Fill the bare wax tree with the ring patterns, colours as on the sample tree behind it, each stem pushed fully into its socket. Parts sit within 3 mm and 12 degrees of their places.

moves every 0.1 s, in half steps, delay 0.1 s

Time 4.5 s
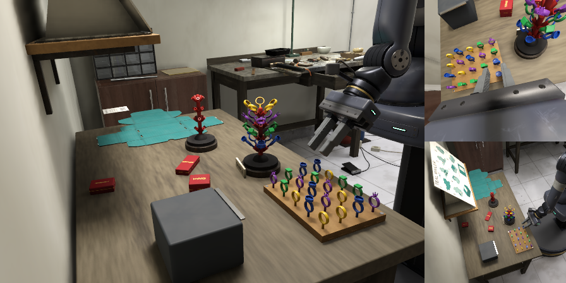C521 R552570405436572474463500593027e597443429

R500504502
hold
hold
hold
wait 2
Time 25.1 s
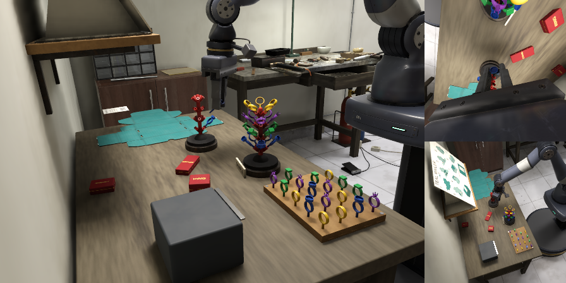C521 R501557451493600500451497413021e572447461

R482538524501542494500
R488528517500526496500
R493514509
R497506508
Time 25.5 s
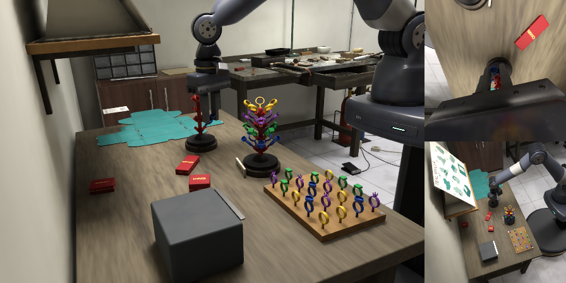C521 R496566456500600502423501436021e563455463

R500502504
hold
hold
hold
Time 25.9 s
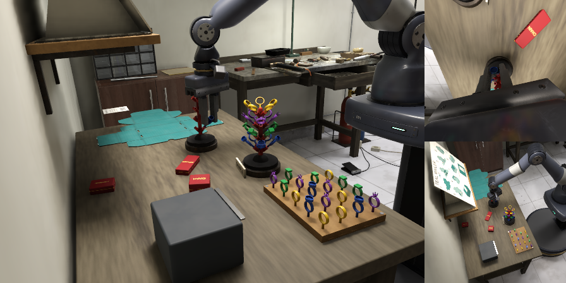C521 R496568457500600501423501436021e562456463

hold
hold
R502498500
hold
hold
hold
hold
R502498500
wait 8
R502502502
R499504506
R499506508
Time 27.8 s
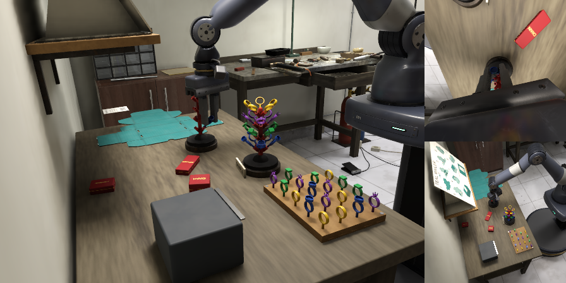C521 R496568457500600502423501436021e562456463

R499504506
R498504504
R498502504
hold
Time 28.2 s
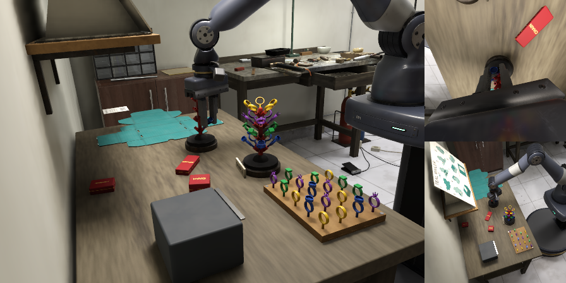C521 R495569458500600501423501436021e561457463

hold
R502500500
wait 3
R500502504
R497504506
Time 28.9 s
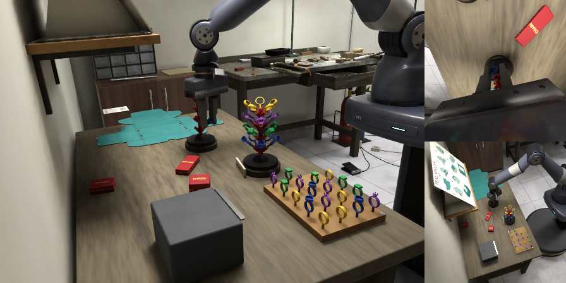C521 R495569458500600502423501436021e561457463

R497506506
R497506506
hold
R500500502
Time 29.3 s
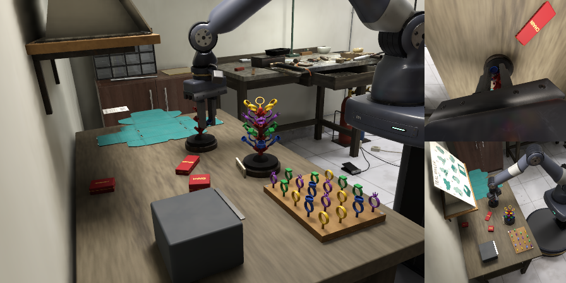C521 R494571459500600501423501436021e560458464

hold
hold
R502500504
R500500504
hold
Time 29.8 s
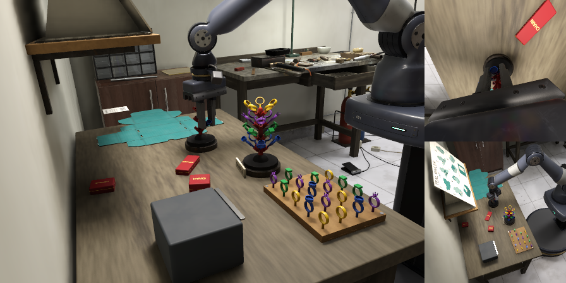C521 R494571459500600501423501436021e560459464

hold
R502500502
hold
R500500502500502500506
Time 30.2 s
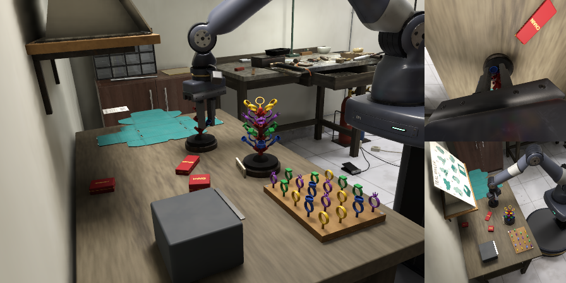C521 R494571460500600501423501436021e559459464

hold
hold
R502498500
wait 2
R507484495
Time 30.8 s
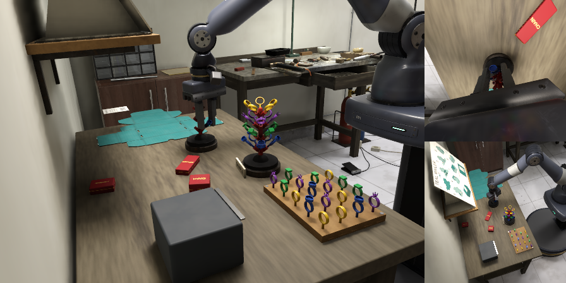C521 R494571460500600501422501437027e559459464

R511466489500498502500
R516450483500488502500
R522442478500476502500
R534434465499448506500
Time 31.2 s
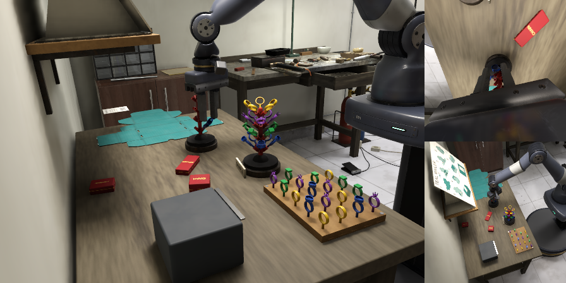C521 R496564457499600501426500432027e563455464

R545428456499422510500
R549430449499408514500
R550436445500402516500
R552446443506400517500
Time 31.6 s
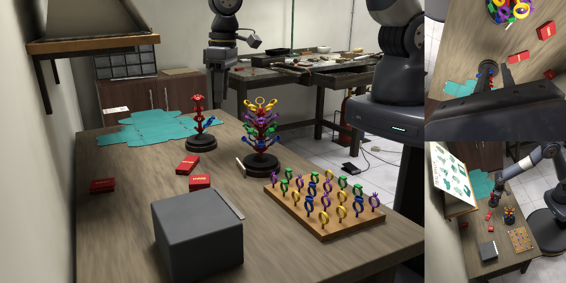C521 R505549447490599497477495403027e577443461

R550454439508400519500
R551462435510402519500
R549472432514402521500
R549482429518402524500
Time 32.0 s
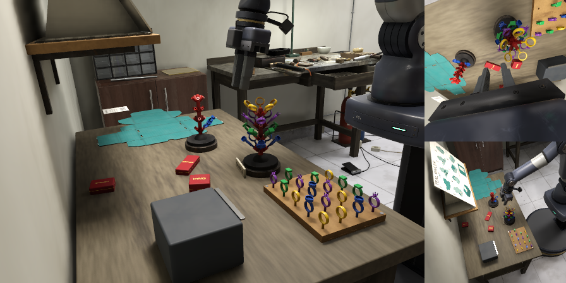C521 R516539433479598493550504413027e593435459

R549492427520404526500
R552500423521404528500
R550506421523406528500
R548514420527408529500
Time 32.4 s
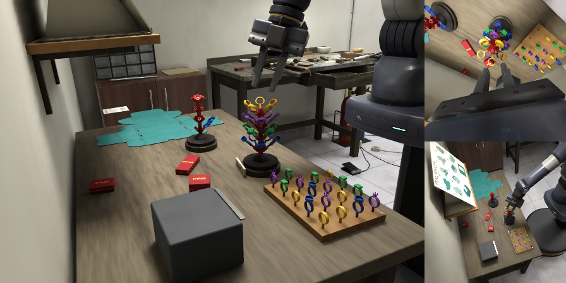C521 R527538417466593488591529471027e604431457

R548520418531408531500
R550528419535410534500
R548532422537416534500
R546538422539418534500
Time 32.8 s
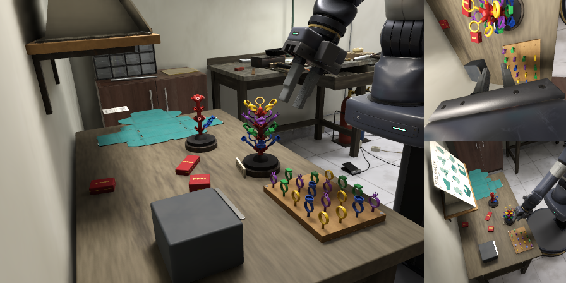C521 R538544399454587483577548542027e608431451

R542540426539422532500
R543544430541424532500
R543550430543424534500
R543558428549424537500
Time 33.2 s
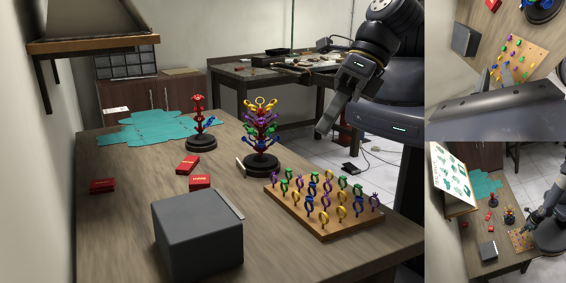C521 R548553383445581479525540588027e607436438

R541560432549428537500
R536554445539442530500
R526550460530456523500
R516544476521472514500
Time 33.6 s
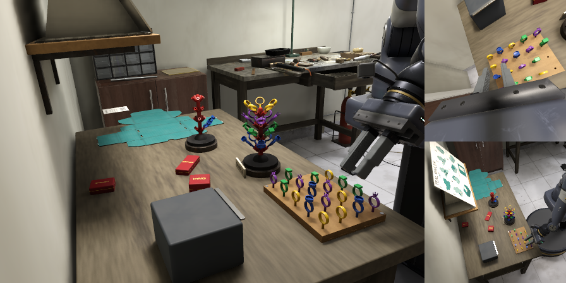C521 R556566369437573475472508596027e607445419

R507534489509488507500
R502520498502496502500
R500510502
R500504504500500500500
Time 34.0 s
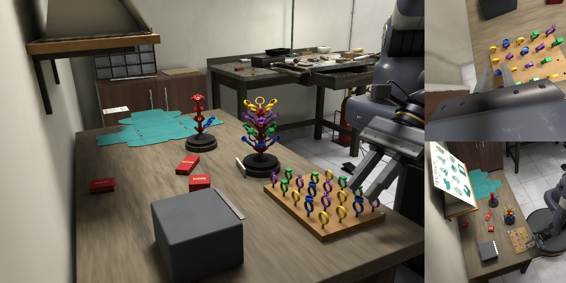C521 R558573366435572474463500593027e607452411

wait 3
R500498502
hold
R498498504
hold
hold
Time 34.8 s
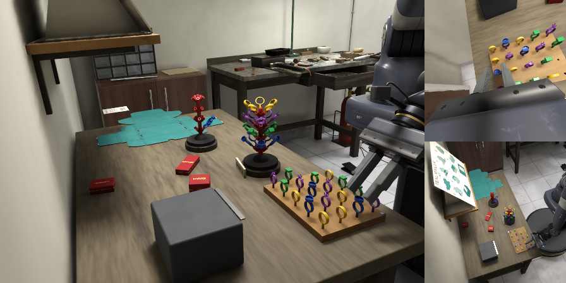C521 R558573366435572474463500593027e606452411

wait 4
R500506502
R498512502
R498518502
R500522502
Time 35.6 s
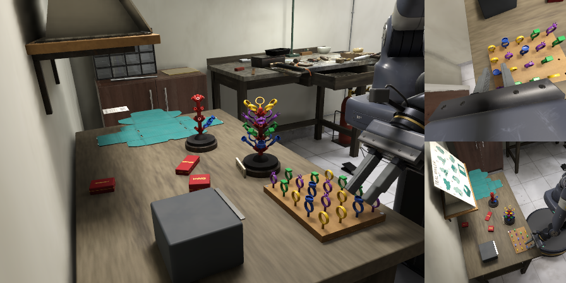C521 R558575367435572474463500593027e606453410

R500520502
R500514502
R500510502
R500504502
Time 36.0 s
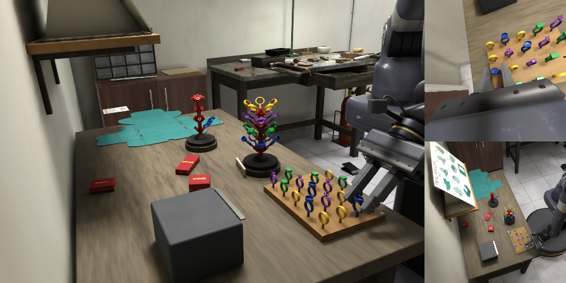C521 R558579367435572474463500593027e605456407

R500500502
hold
hold
R500498502500500500493
hold
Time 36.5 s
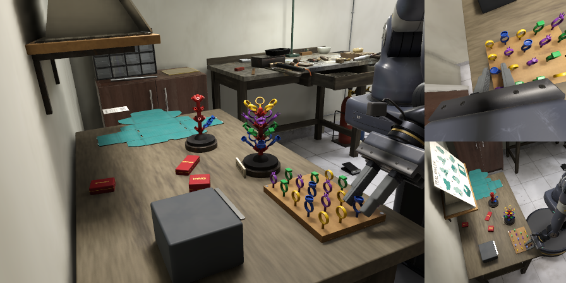C521 R557580367435572474463500593027e605457407

hold
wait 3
R500480502
R500458504
R499436510498502498500
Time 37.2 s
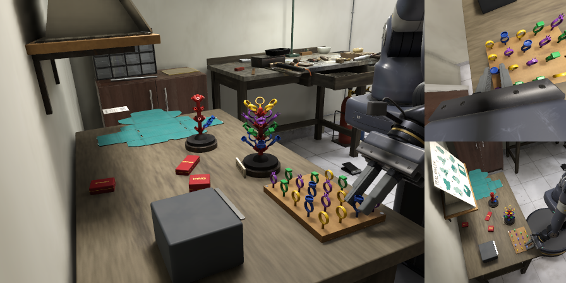C521 R557578366435572474463500593021e605456407

R496422522495506493500
R485414551489516487500
R476414580482526478500
R468418597478534474500
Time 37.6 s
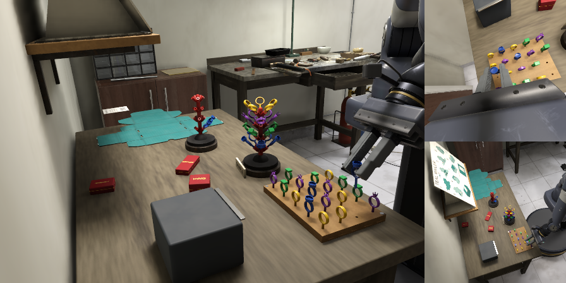C521 R556563372438574475468505595021e608444422

R468428601480534474500
R468442595482532474500
R469450591484532476500
R467456591486534477500
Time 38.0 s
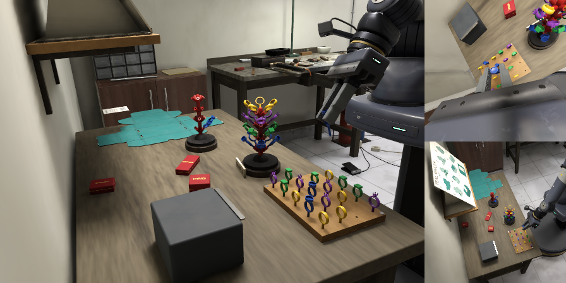C521 R549547392447582477495524597021e611432447

R464460597486536477500
R459466607484538474500
R452468620485544470500
R446478623487546471500
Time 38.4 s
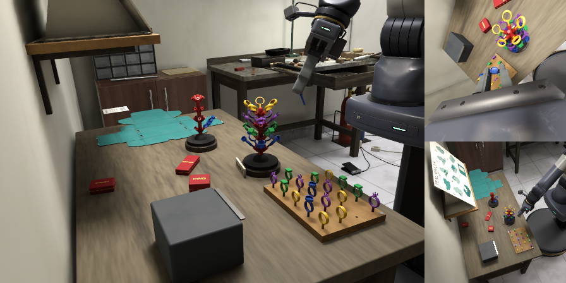C521 R541538414457588481526533591021e616428461

R442492623489546473500
R437506624491548473500
R434516620495548473500
R430530618497548474500
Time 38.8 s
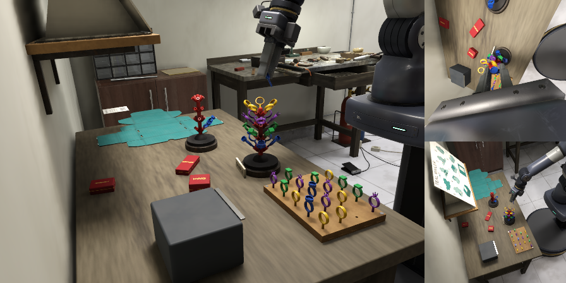C521 R528535440470594484562532572021e611429465

R429540612498546476500
R425550607500546478500
R422560601502546478500
R417572584504546478500
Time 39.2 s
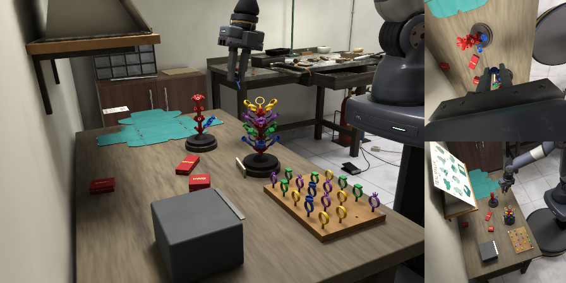C521 R512543464483598490587520545021e590435470

R417578566506544479500
R426574539508536483500
R440568518507528487500
R460550500505518492500
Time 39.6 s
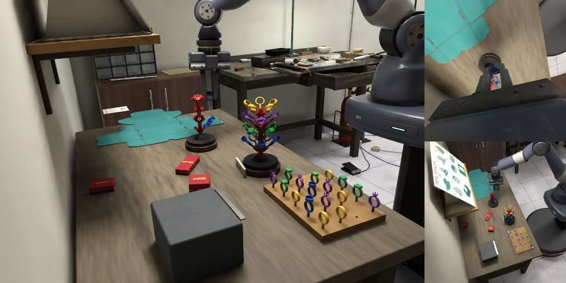C521 R494558479497600496599504516021e566452475

R477536494502510496500
R491520491
R499510492
R502504496
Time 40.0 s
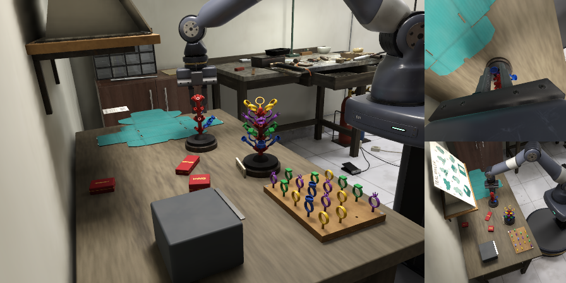C521 R488567478501600498600499507021e558460475

hold
hold
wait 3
R504498498
hold
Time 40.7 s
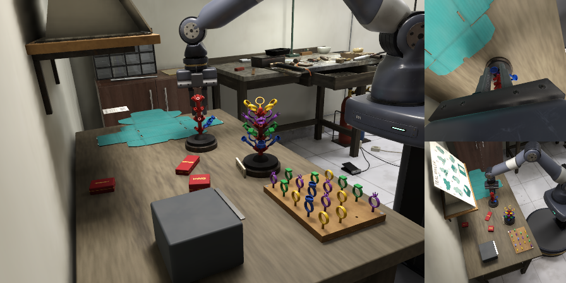C521 R488567478500600498600500507021e558461474

R502498498
hold
hold
R502500500
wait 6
R498500498
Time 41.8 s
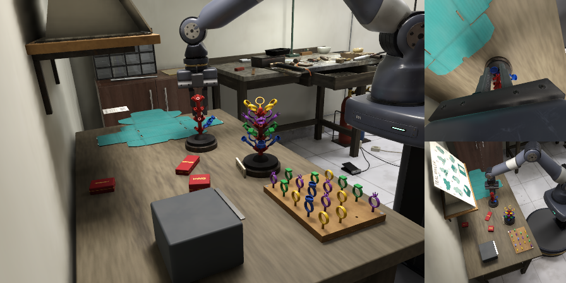C521 R489568477500600498600500507021e558460474

R496504496
R498506496
R500504496
R503502494
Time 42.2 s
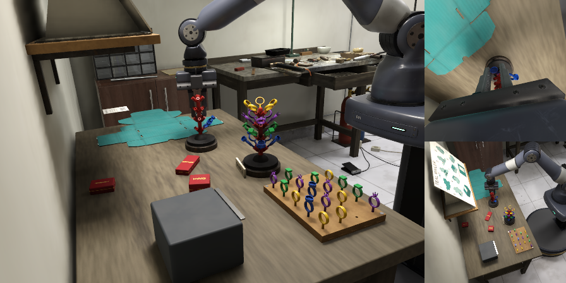C521 R488569477501600498600500507021e557461474

R502504496
R502502498
hold
hold
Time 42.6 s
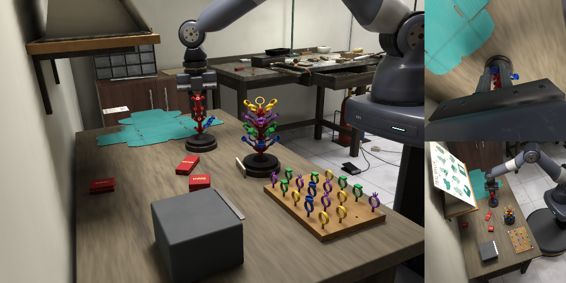C521 R488569476500600498600500507021e557462473

R502502498
R503504494
R503506492
R503506494
R502504496
